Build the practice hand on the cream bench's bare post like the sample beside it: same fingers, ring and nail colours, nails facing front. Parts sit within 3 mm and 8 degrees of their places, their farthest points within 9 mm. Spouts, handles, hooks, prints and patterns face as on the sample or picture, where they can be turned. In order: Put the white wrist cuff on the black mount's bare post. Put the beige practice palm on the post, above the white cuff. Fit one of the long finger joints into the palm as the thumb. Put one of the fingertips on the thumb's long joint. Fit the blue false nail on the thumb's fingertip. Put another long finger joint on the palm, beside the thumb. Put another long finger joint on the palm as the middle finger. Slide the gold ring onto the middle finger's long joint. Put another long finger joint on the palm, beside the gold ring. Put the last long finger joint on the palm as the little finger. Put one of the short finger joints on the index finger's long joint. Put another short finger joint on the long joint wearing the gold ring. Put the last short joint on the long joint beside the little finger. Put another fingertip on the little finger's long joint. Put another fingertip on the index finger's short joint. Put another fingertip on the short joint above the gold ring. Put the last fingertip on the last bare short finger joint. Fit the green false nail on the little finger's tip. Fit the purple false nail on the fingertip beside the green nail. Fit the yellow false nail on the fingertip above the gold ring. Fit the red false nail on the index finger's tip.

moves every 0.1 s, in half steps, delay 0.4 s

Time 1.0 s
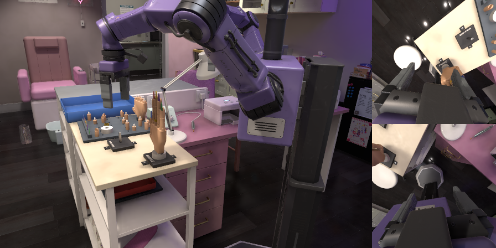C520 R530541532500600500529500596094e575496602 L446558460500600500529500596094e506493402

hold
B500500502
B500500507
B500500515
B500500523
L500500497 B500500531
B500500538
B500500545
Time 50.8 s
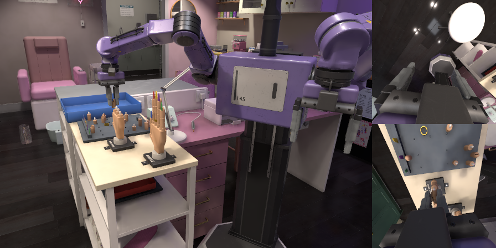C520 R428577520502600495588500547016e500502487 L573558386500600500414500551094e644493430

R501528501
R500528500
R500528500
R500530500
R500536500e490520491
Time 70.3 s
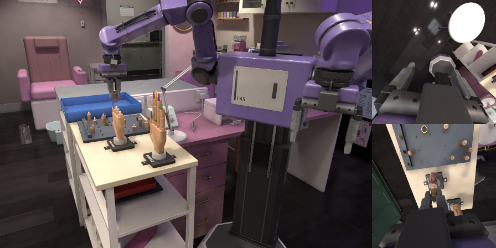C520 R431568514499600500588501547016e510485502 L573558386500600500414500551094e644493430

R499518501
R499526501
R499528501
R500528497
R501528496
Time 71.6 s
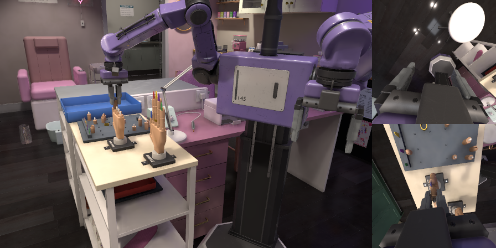C520 R432574513498600500588502547016e508486500 L573558386500600500414500551094e643493430

R501508496
R501500496e503502497
R501498496e501502496
Re500500497
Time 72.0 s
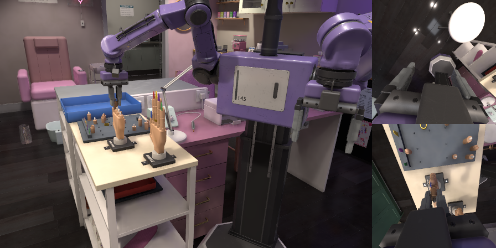C520 R432575513498600500588502547016e508487500 L574558386500600500414500551094e644493430

hold
hold
hold
R501498499499500499514
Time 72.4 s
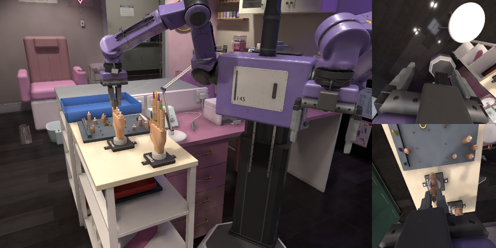C520 R432575513500600501588500547016e508487500 L573558386500600500414500551094e644493430

hold
hold
R500500500
R500498500
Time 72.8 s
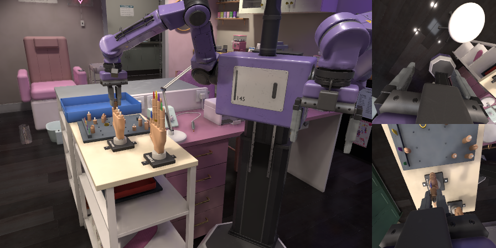C520 R432575512500600500588500547016e508487499 L573558386500600500414500551094e644493430

R500486500
R501468501
R506444508
R515428519
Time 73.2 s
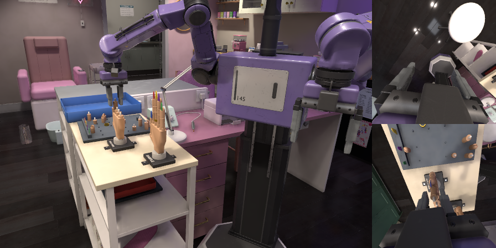C520 R432575512500600500588500547030e508487500 L573558386500600500414500551094e644493430

R532442539
R547470558e545484516
R559518572500500500500
R564554576
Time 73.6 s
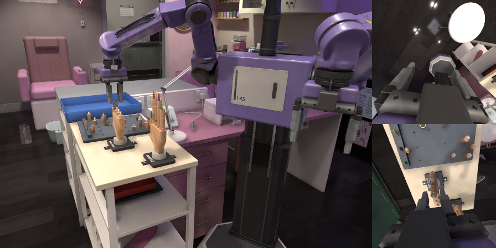C520 R432571512500600500588500547030e510486501 L573558386500600500414500551094e644493430

R564584576
R564598576
R564604576e475500504
R562604574
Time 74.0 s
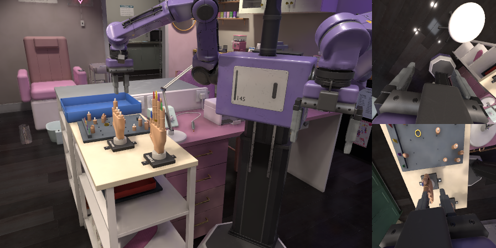C520 R438565520500600499588500547030e516483504 L573558386500600500414500551094e643493430

R558600567
R550594558
R537574543
R523554526
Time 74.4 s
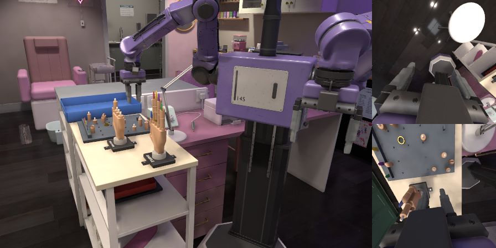C520 R448579532500600499588500547030e516482505 L573558386500600500414500551094e643493430

R512530513
hold
hold
hold
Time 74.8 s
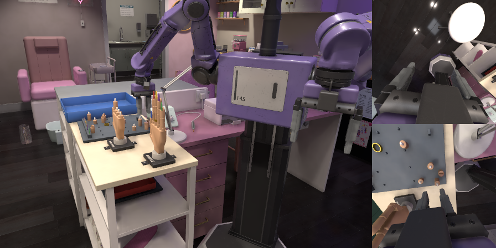C520 R456594542500600499588500547030e507481508 L573558386500600500414500551094e644493430

hold
R497510500
R497522500500498500500
R499542501
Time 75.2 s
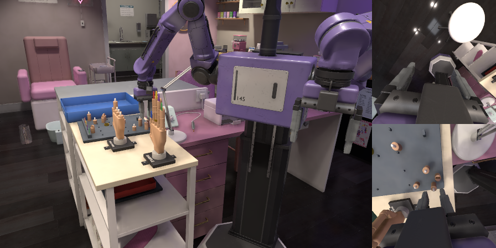C520 R458598543500600500588500547030e504481510 L573558386500600500414500551094e644493430

R499554501
R500552500e450512514
R500540500
R500524500
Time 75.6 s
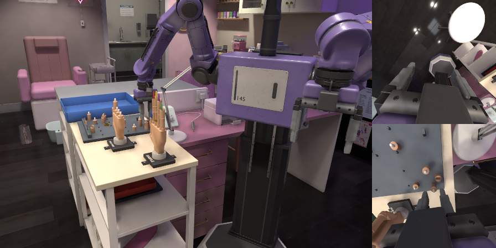C520 R458600543500600500588500548030e503482510 L573558386500600500414500551094e644493430

hold
hold
hold
hold
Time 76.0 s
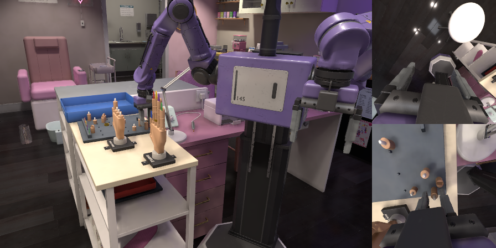C520 R457607543500600500588500548030e495483513 L572558386500600500414500551094e644493430

R500500500500500500470
hold
hold
hold
R500498500
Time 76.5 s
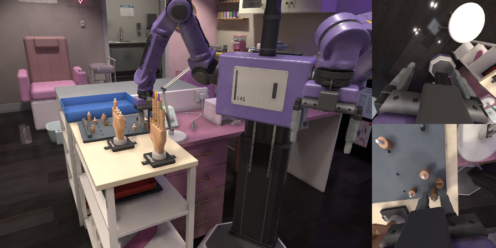C520 R457608543500600500588500548030e494484513 L573558386500600500414500551094e644493430

R500490500
R500478500
R498452496
R494428489
R483406471
R472396453
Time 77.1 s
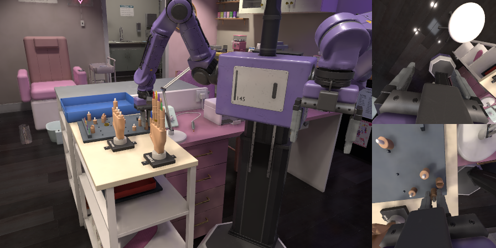C520 R457608543500600500588500548016e494484513 L573558386500600500414500551094e644493430

R462394437
R455396428e569508468
R449398422500500500500
R447400418e539498495
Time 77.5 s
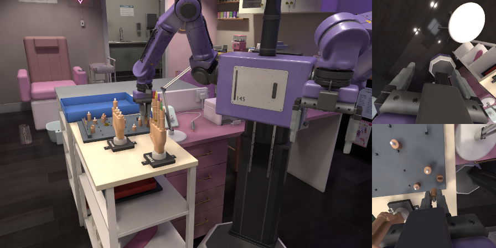C520 R456598542500600500588500548016e503482509 L573558386500600500414500551094e643493430

R447402415e525490511
R445408414e509490514
R445426414
R445450414
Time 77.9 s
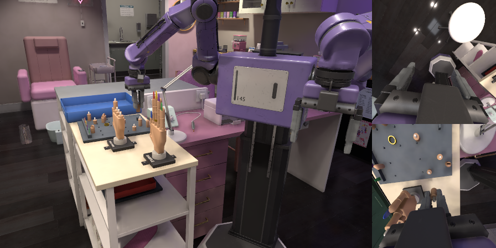C520 R450582531500600500588500548016e516483504 L573558386500600500414500551094e643493430

R453482426
R464506444
R480518466
R491518484
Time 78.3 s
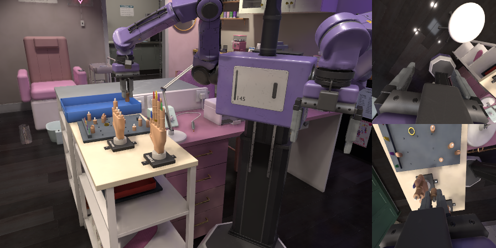C520 R441567518500600500588500548016e519482505 L573558386500600500414500551094e644493430

hold
hold
hold
hold
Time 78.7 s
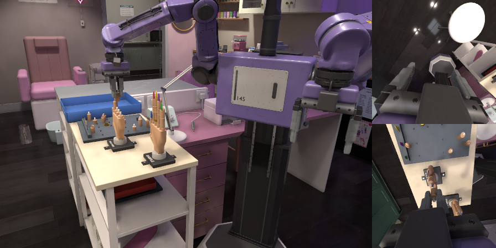C520 R435566508500600500588500548016e514483503 L572558386500600500414500551094e644493430

R500508503
R500518503
R500524503
R499528501
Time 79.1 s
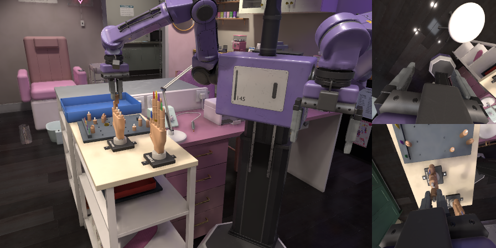C520 R435567507500600500588500548016e514483503 L573558386500600500414500551094e644493430

R499528501
R501530501
R503530500
R503538500
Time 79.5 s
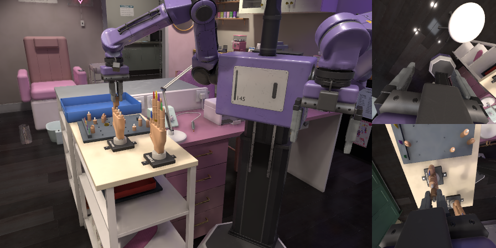C520 R435570507500600500588500548016e513484503 L573558386500600500414500551094e644493430

R500542500
R499544499e485514487
hold
hold
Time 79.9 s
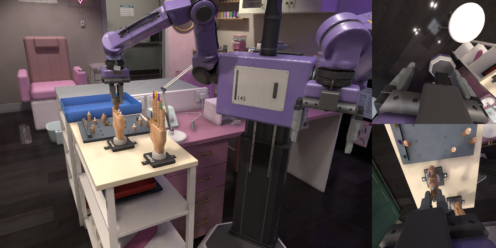C520 R435572507498600500588502548016e512484502 L573558386500600500414500551094e644493430

R499528499
R499516499
R497508500
R497500500
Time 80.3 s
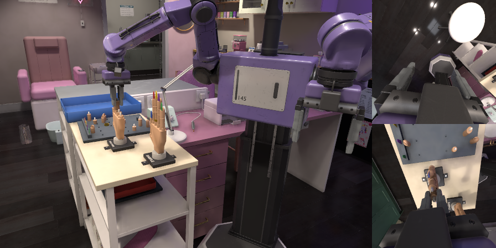C520 R435574507498600500588502548016e511485501 L574558386500600500414500551094e644493430

R500498500
hold
R500498500
hold
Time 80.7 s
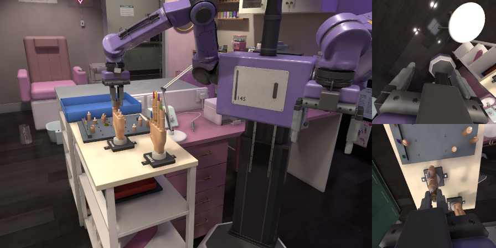C520 R435574507499600500588501548016e512485501 L573558386500600500414500551094e644493430

hold
R500498500500500500519
hold
R500498500
hold
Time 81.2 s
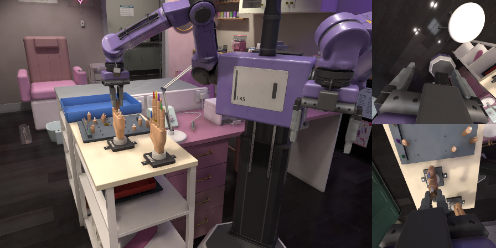C520 R435574507500600500588500548016e512485501 L573558386500600500414500551094e644493430

R499492501
R497480503
R490468518500498500500
R478460540500496500500
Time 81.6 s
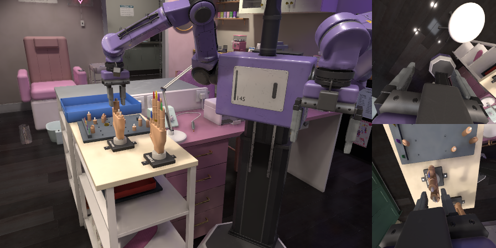C520 R435574507500600500588500548035e512485501 L573558386500600500414500551094e644493430

R464472567500494500500
R451500591501492499500
R444534605500492500500e420504533
R441564611500490500500
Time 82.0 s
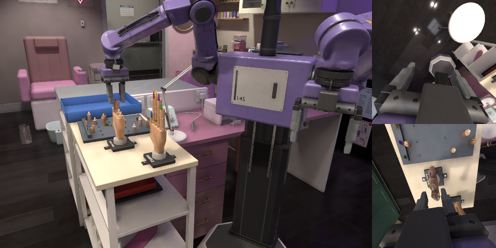C520 R434570508499600500588501548035e512484502 L573558386500600500414500551094e644493430

R441584608500490500500
R445596607500488500500
R444600605501488501500
R445602607501488501500
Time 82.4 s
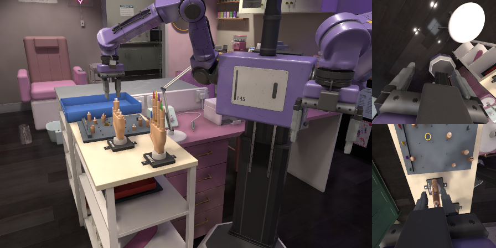C520 R427570522500600500585500552035e504483507 L573558386500600500414500551094e644493430

R447598602501490501500
R451596591501490501500
R463582572
R476564548501494501500e449540527
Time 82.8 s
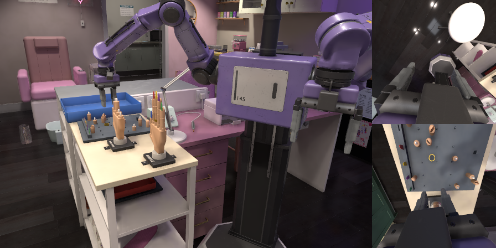C520 R417585539501600499582500557035e488486514 L573558386500600500414500551094e644493430

R486542528
hold
hold
hold
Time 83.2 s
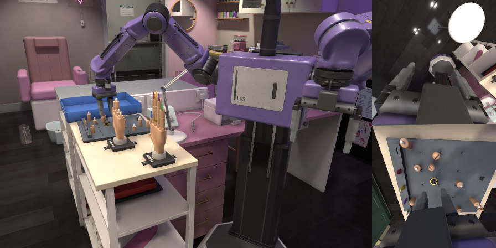C520 R410599552501600500579500561035e473494524 L572558386500600500414500551094e644493430

hold
R500510500
R501520499
R501536499499500501500
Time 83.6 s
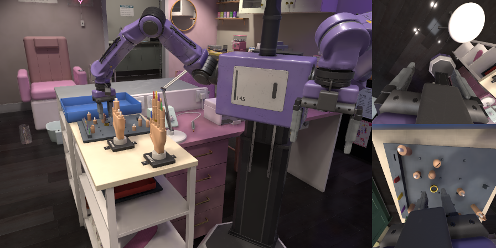C520 R409603555500600500578500562035e469497525 L573558386500600500414500551094e644493430

R500548500
R500546500
R499536499
R500522500
hold
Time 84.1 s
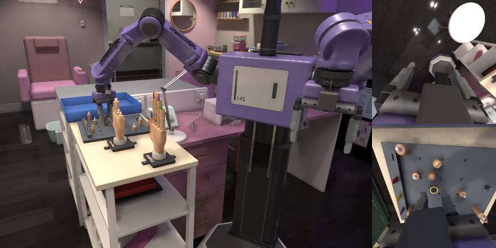C520 R409606555500600500578500562035e468498526 L573558386500600500414500551094e644493430

hold
hold
R500500500500500500465
hold
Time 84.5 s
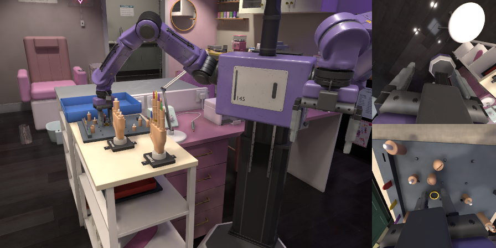C520 R409612555500600499578501562035e465501527 L572558386500600500414500551094e644493430

hold
hold
R500498500
R500490500
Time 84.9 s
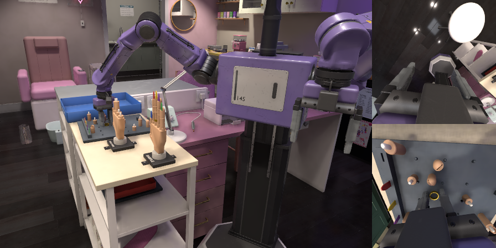C520 R409613555500600499578501562021e465502527 L573558386500600500414500551094e644493430

R501476499
R504450493
R509426484500502500500
R521408465500504500500
R531400444500506500500
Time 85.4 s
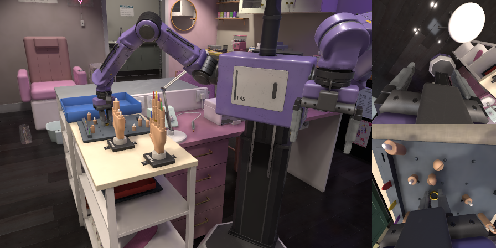C520 R409612555500600499578501562021e465501527 L573558386500600500414500551094e644493430

R541400427501508499500e583448443
R549404415501510499500e590454438
R553406408501510499500e597460439
R554408403499510499500e599464446
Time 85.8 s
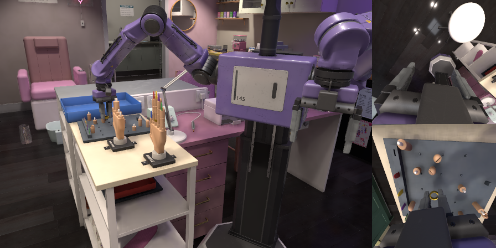C520 R411601551499600499579501561021e470496525 L572558386500600500414500551094e643493430

R554408403499510499500
R554408403499510499500
R554408403499510499500
R554410403499510499500
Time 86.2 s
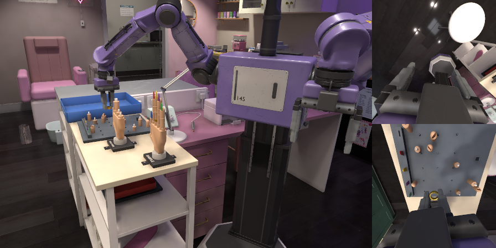C520 R418585538499600500582501557021e484488515 L573558386500600500414500551094e643493430

R551414406500510497500
R547424414500510497500
R537446431
R527472449500506500500
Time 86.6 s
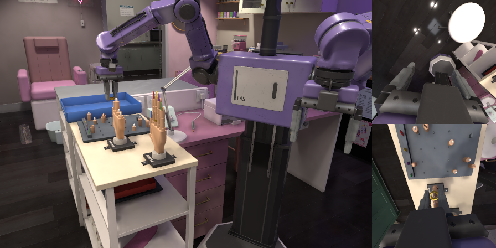C520 R426571523499600500585501553021e500483509 L573558386500600500414500551094e643493430

R515494471
R508506485
R501510496
hold
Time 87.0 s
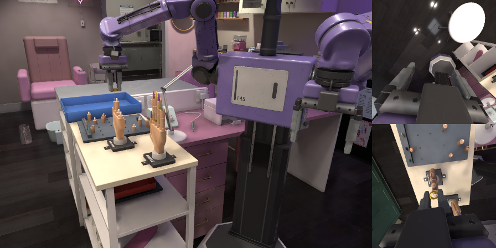C520 R433560510499600500587500548021e513482506 L573558386500600500414500551094e643493430

R500502500
hold
hold
R500508500499500499500
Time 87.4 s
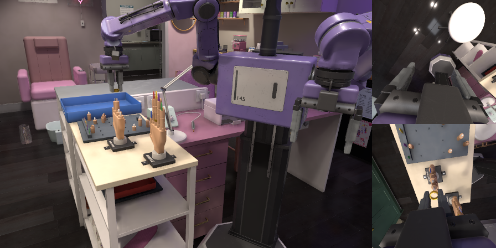C520 R435560508499600500588501547021e516482505 L573558386500600500414500551094e644493430

R500516500
R500530500e491508489
R500540500
R500544500
R501542499
R501534501
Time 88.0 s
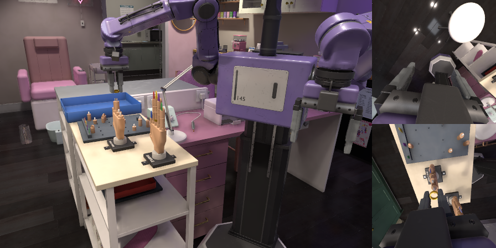C520 R435561508500600500588500547021e515482505 L573558386500600500414500551094e644493430

R500524500
hold
hold
hold
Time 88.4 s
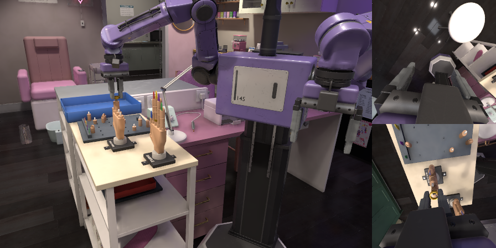C520 R435567508500600499588500547021e513484503 L573558386500600500414500551094e644493430

hold
R500504500
R500510500
R500522500
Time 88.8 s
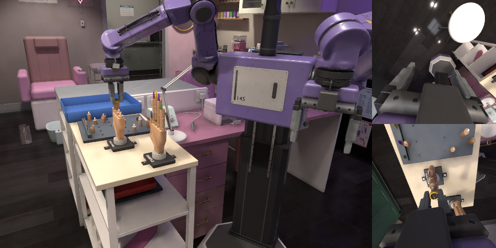C520 R435570508500600499588500547021e512484502 L573558386500600500414500551094e644493430

R500530500
R500534500
R500532500
R500526500
R500518500
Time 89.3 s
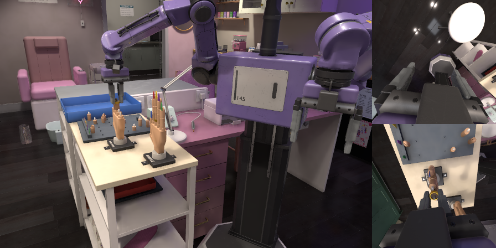C520 R435572508500600499588500547021e512484502 L573558386500600500414500551094e644493430

hold
R500504500500500500510
R500502500500500500509
R500498500
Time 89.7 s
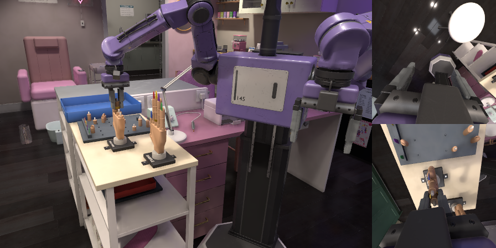C520 R435577508500600499588500547021e510485501 L573558386500600500414500551094e644493430

R500484500
R501466501
R503440505e523490510
R507422517
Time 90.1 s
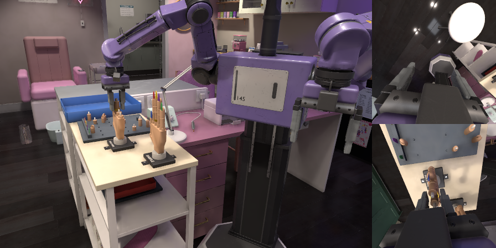C520 R435578508500600499588500547030e509486501 L573558386500600500414500551094e644493430

R514424542
R523442571
R531472597
R534498613
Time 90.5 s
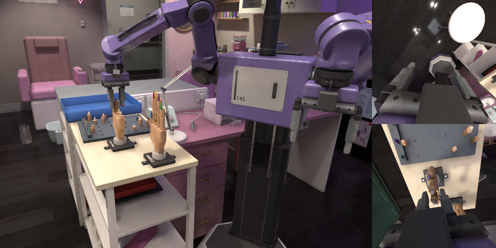C520 R435574508500600499588500547030e511485502 L573558386500600500414500551094e644493430

R535530614e497486524
R533556607
R533580599
R531596592
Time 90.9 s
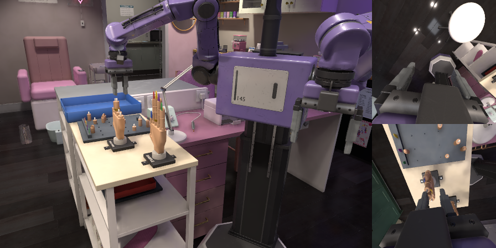C520 R438564517500600499588501547030e516481506 L573558386500600500414500551094e644493430

R529604590
R529606588
R526602579
R522594568
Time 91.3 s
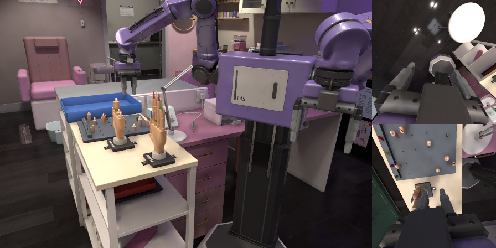C520 R443571534500600499588501547030e514479511 L573558386500600500414500551094e644493430

R516576549
R510554531
R505532515
hold
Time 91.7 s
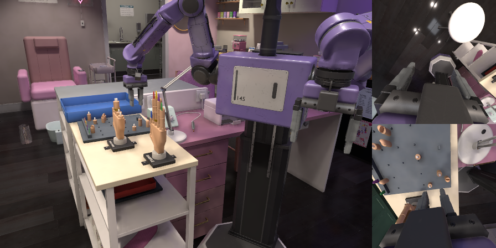C520 R447587547500600499588501547030e503478516 L573558386500600500414500551094e644493430

hold
hold
hold
R500510500
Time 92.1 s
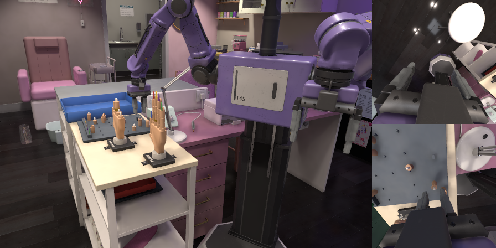C520 R449597554500600499588500547030e495480522 L572558386500600500414500551094e644493430

R501522501501498499500
R501540501
R500554500e457520512
R499552501e458518514
